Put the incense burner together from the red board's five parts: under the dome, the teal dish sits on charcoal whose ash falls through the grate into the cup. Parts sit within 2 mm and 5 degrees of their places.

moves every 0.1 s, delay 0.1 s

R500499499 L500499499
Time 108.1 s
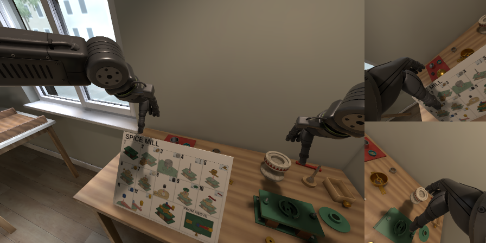C531 R583564328500600500528500596081t513490603i518589604m503590605r489590602l476588586e618521242 L476550341500600500472500404080t513510603i518411604m503410605r489410602l476412586e406501277 E517531

R500498499 L500498499
R500493499e500494501 L500493499e501494501
R500486499e500487501 L499486498e501487501
R500478499e500479501 L499478498e500479501
R499471498e500473501 L499471498e501473500
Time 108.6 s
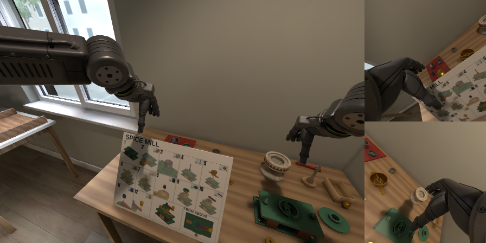C531 R583564328500600500528500596081t513490603i518589604m503590605r489590602l476588586e618521242 L476549341500600500472500404080t513510603i518411604m503410605r489410602l476412586e406500277 E517531

R499465498e499470501 L500465499e501470500
R499465498e499469501 L500466499e502470500
R500467499e499470501 L500468499e501471501
R500470499e499471501 L500470499e501471501
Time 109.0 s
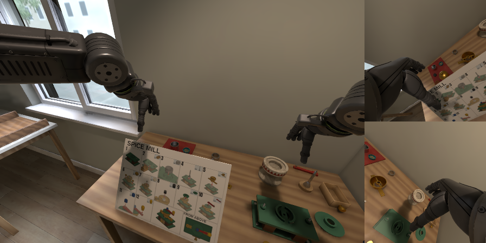C531 R583563328500600500528500596081t513490603i518589604m503590605r489590602l476588586e618521242 L476548341500600500472500404080t513510603i518411604m503410605r489410602l476412586e406500277 E517531

R500472499e500472501 L500472499e501471501
R499472499e500472501 L500472499e501471501
R499472499e500472501 L499471498e501471501
R499471499e500472501 L499471498e500471501
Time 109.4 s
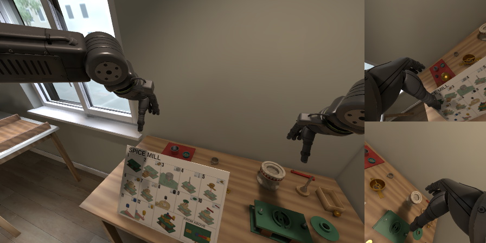C531 R583563328500600500528500596081t513490603i518589604m503590605r489590602l476588586e618521242 L476548341500600500472500404080t513510603i518411604m503410605r489410602l476412586e406500276 E517531

R500470499e500471501 L499470498e501471501
R500471498e500471501 L500471499e501471502
R500470498e500471501 L500470499e501471502
R500470498e500471501 L500470499e501470501
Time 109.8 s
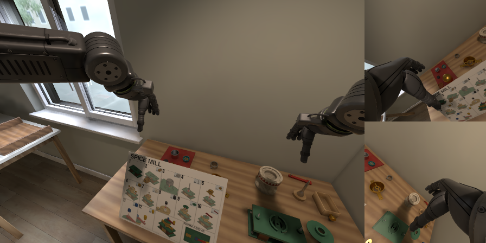C531 R583563328500600500528500596081t513490603i518589604m503590605r489590602l476588586e618521242 L476548341500600500472500404080t513510603i518411604m503410605r489410602l476412586e406500276 E517531

R500471499e500471501 L500471499e501470501
R500474499e500472501 L500474499e501471502
R499480499e500476502 L499480498e500475502
Re500484502
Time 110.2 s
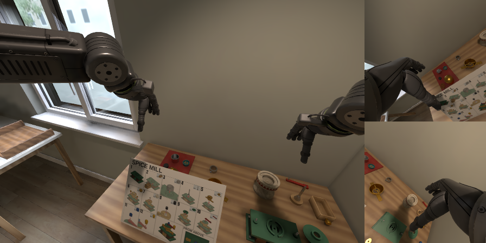C531 R583563328500600500528500596081t513490603i518589604m503590605r489590602l476588586e618521242 L476548341500600500472500404080t513510603i518411604m503410605r489410602l476412586e406500276 E517531

L499494499
hold
hold
hold
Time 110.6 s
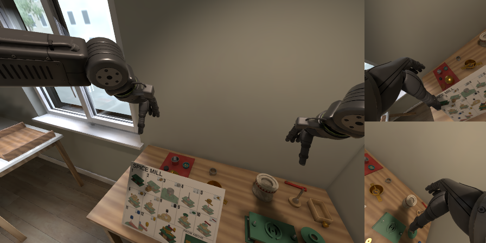C531 R583565328500600500528500596081t513490603i518589604m503590605r489590602l476588586e618521242 L476550341500600500472500404080t513510603i518411604m503410605r489410602l476412586e406501277 E517531

L500499498
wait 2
B501501505
B504502514
B507503525
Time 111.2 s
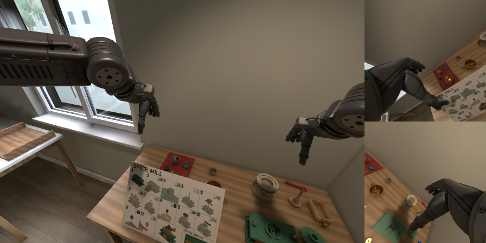C531 R583565328500600500528500596081t513490603i518589604m503590605r489590602l476588586e618521242 L476550341500600500472500404080t513510603i518411604m503410605r489410602l476412586e405501277 E517531

B511504535
B513505545
B516506554
B518508561
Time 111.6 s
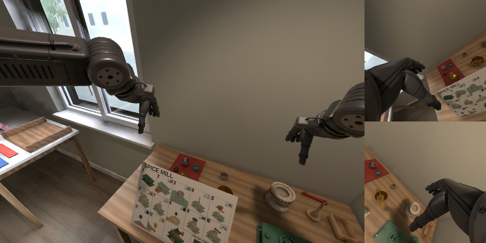C530 R583565329500600500528500596081t513490603i518589604m503590605r489590602l476588586e618521243 L476550341500600500472500404080t513510603i518411604m503410605r489410602l476412586e406501278 E517531

B520509568
B521510573
B522510578
B523510580
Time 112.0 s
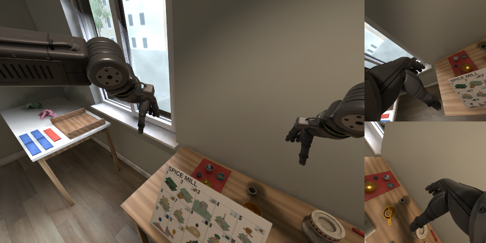C531 R583565328500600500528500596081t513490603i518589604m503590605r489590602l476588586e618521242 L476550341500600500472500404080t513510603i518411604m503410605r489410602l476412586e405501277 E517531

B523511581
B523511580
B522510579
B522509575
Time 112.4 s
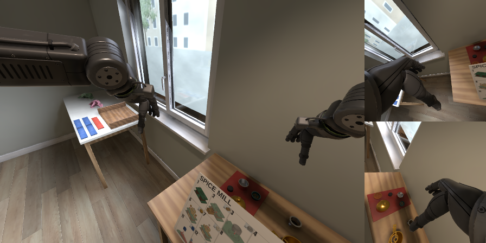C531 R582565328500600500528500596081t513490603i518589604m503590605r489590602l476588586e618521241 L476550341500600500472500404080t513510603i518411604m503410605r489410602l476412586e405501276 E517531

B520509570
B518509564
B516507557
B514506548
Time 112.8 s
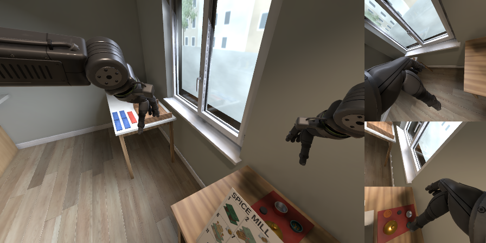C531 R582565328500600500528500596081t513490603i518589604m503590605r489590602l476588586e618521241 L476550341500600500472500404080t513510603i518411604m503410605r489410602l476412586e405501276 E517531

B512505539
B509503529
R501499498 B505502518
hold
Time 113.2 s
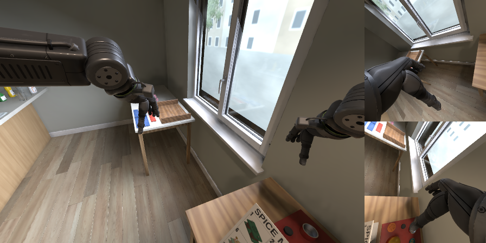C531 R583565328500600500528500596081t513490603i518589604m503590605r489590602l476588586e619521241 L476550341500600500472500404080t513510603i518411604m503410605r489410602l476412586e406501276 E517531

hold
hold
hold
hold
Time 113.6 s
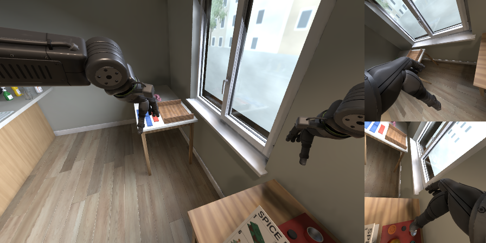C531 R583564328500600500528500596081t513490603i518589604m503590605r489590602l476588586e618521242 L476550341500600500472500404080t513510603i518411604m503410605r489410602l476412586e406501277 E517531

hold
hold
hold
hold
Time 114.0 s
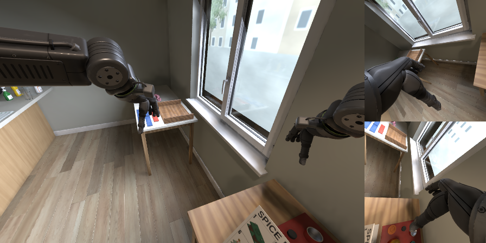C531 R583565328500600500528500596081t513490603i518589604m503590605r489590602l476588586e618521242 L476550341500600500472500404080t513510603i518411604m503410605r489410602l476412586e406501277 E517531

E498500
E485503
E460508
E428514
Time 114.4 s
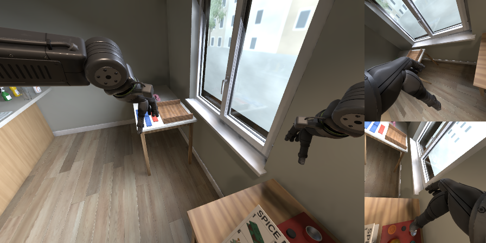C531 R581564329500600500527500596081t513490603i518589604m503590605r489590602l476588586e618521244 L474550341500600500473500404080t513510603i518411604m503410605r489410602l476412586e405501276 E516531

E396520
E370525
E353529
E346531
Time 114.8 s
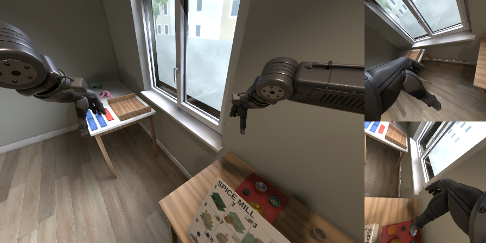C535 R538563352500600500489500599081t513490603i518589604m503590605r489590602l476588586e604520286 L434548324500600500511500401080t513510603i518411604m503410605r489410602l476412586e394499237 E494535

E350530
E364527
E388522
E419516
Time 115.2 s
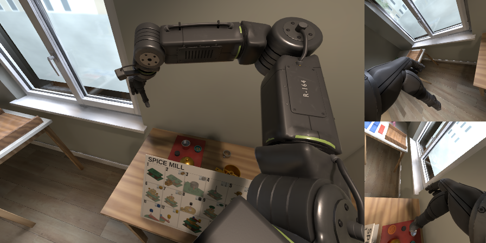C542 R456560351500600500432500573081t513490603i518589604m503590605r489590602l476588586e549517338 L390545266500600500568500427080t513510603i518411604m503410605r489410602l476412586e410496173 E458542

hold
hold
hold
hold
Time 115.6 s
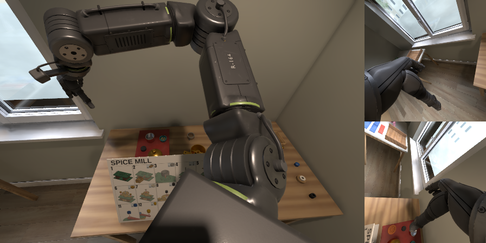C545 R425559335500600500415500552081t513490603i518589604m503590605r489590602l476588586e517516347 L385544236500600500585500448080t513510603i518411604m503410605r489410602l476412586e429495151 E442545

hold
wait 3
Rr500497501
Ri501500500m501500500r500480500l501490505
Ri502500500r501451484l504464503
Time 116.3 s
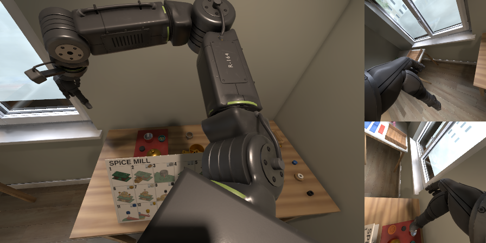C545 R424559335500600500414500551081t513490603i518589604m503590605r489588603l476587586e517516347 L385544235500600500586500449080t513510603i518411604m503410605r489410602l476412586e429495151 E441546

Rm502500500r502450462l506447484
Rr502469457l504459461
Rr501491473l502483464
Rl500499480
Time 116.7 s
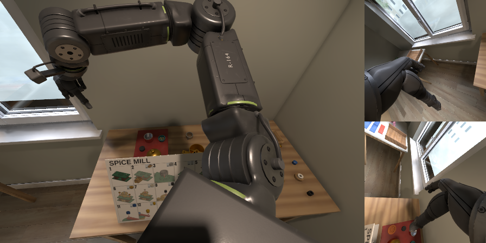C545 R424559335500600500414500551081t513490603i520589604m505590605r491533563l482531562e517516347 L385544235500600500586500449080t513510603i518411604m503410605r489410602l476412586e429495151 E441546

Rl501500496
R502502500t500503501i500493501m500496500r500501496l500500497
R503508504t500509501i500492501m500491500
R505518509t500510501i500493500m500490500
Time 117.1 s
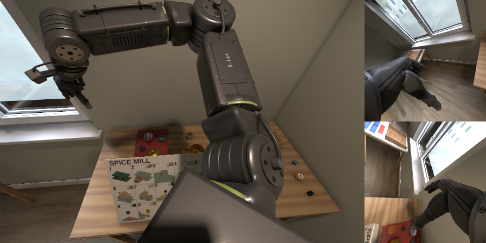C545 R424559335500600500414500551081t513491604i520584605m505587605r491533557l482532551e517516347 L385544235500600500586500449080t513510603i518411604m503410605r489410602l476412586e429495151 E441546

R509531516t500506500i500495500m500495500
R512543522t500501500i500499500m500499500
R514552527500499500500t500510501i500494501m500495500r500500499l501501499
R516559530t500501500i500499500m500498500r500500501l501500500e516528510
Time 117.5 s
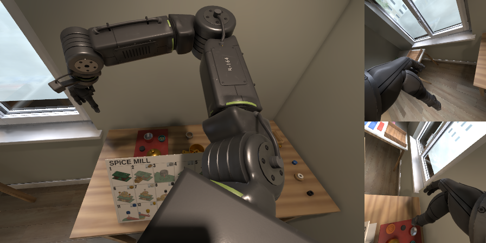C545 R426569340500600500414500551068t513499605i520579605m505580605r491534555l482532550e519521350 L385544235500600500586500449080t513510603i518411604m503410605r489410602l476412586e429495151 E441546

R517562531500499500500e516528509
R517563532500498500500r500500501l500500501e515530508
R517563532e515536508
R517563532500498500500e512533506
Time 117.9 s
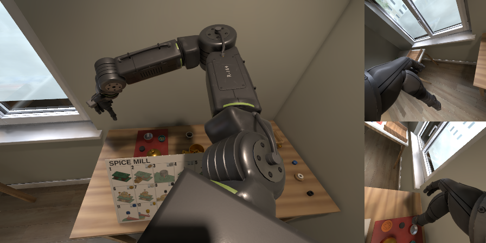C545 R431589350500600500413501550065t513501605i520578605m505578605r492533556l482533550e524530353 L385544235500600500586500449080t513510603i518411604m503410605r489410602l476412586e429495150 E441546

R517563532501498500500
R517563532501498501500
R517562532501498501500e505531503
R517562532500498500500
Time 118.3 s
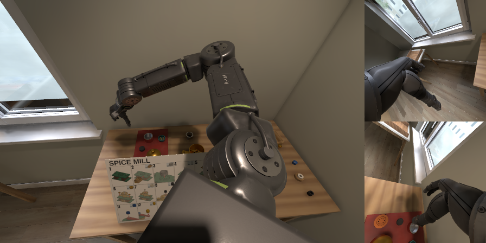C545 R435608360500600500412500548065t513500604i520578605m505578605r492534556l482533550e527539354 L385544235500600500586500449080t513510603i518411604m503410605r489410602l476412586e429495150 E441546

R517562532500498500500
R517563532501498500500
R516563532501498501500
R516563532501498501500
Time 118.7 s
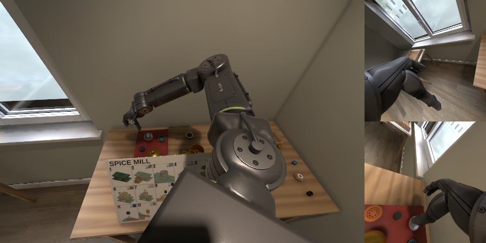C545 R440629371501600500411501546065t513500604i520578605m505578605r492534556l482533550e527549355 L385545235500600500586500449080t513510603i518411604m503410605r489410602l476412586e429495150 E441546

R516562532
R515561531500498500500e480532496
R514558529e477535495
R512552525e479535493
